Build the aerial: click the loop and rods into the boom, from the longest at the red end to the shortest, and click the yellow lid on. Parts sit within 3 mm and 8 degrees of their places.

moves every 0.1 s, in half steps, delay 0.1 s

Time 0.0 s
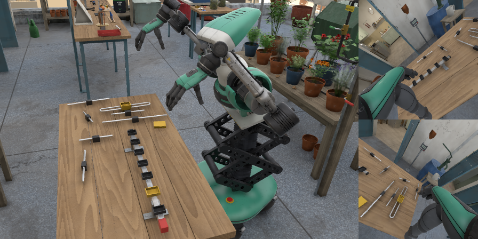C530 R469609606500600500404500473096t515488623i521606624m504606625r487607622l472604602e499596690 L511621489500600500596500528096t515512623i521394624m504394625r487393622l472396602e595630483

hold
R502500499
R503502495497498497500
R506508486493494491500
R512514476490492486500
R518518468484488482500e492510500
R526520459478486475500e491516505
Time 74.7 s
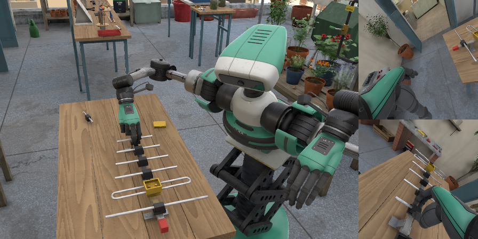C530 R463666500502600499533499406012t515533624i529559625m507560625r490543556l478542551e479633599 L581621387500600500573500568096t515512623i521394624m504394625r487393622l472396602e659630419

Ri496502500
Rt500499499i499502499m500501499
Rt500498499i499501499m500501499
R500498500t500494500i499505500m500505500r500499501l500499501
R500486500t500491500i499510500m500510500r500499504l500498504
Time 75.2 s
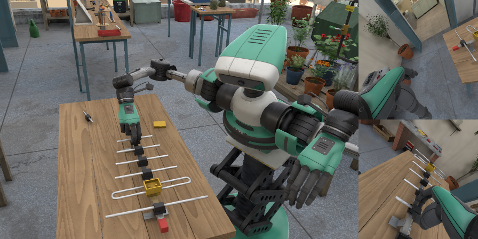C530 R463666501502600499533499406020t514529623i524564625m507564625r490542556l478541551e479633599 L581621387500600500573500568096t515512623i521394624m504394625r487393622l472396602e659630419

R499468502t500493501l500499503
R489442511t500497501i500503500m500503500r500499507l501498503
R475424523500502500500t501497501i500502501m500502501r500499505l501499504
R449438549500516500500r500499505
R425468575500532500500r500500502l500501503
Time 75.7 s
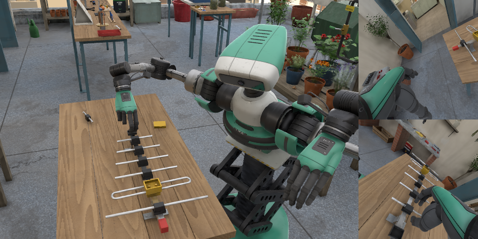C530 R457652506502600499529499404036t515521624i524573626m507573626r490541565l479539558e480632599 L581621387500600500573500568096t515512623i521394624m504394625r487393622l472396602e659630419

R412500587500548500500t500499500l500500502
R408520588502556499500r500500501
R410528587502560501500
R410528587501560502500
R410528587501560502500
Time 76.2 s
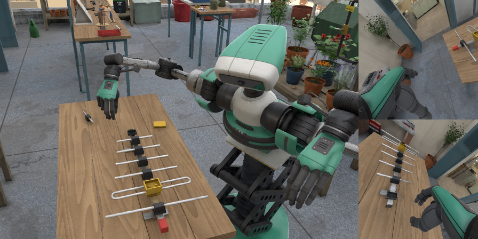C530 R433656530501600499478499402037t515521624i524573626m507573626r490540566l479539559e489636611 L581621387500600500573500568096t515512623i521394624m504394625r487393622l472396602e659630419

R410530587502560501500
R410530585502560501500
R410530585502560501500e509508510
R412528585502556501500e503506503
R416528579501548502500e496502499
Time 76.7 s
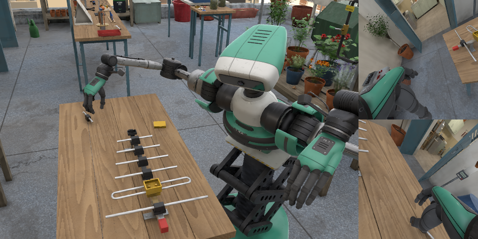C530 R409664554501600500430501429037t515521624i524573626m507573626r490540566l479539559e492638614 L581621387500600500573500568096t515512623i521394624m504394625r487393622l472396602e659630419

R429522566501530502500e492498494
R448518550502514501500e489498489
R467512530
R483506513
R493500504
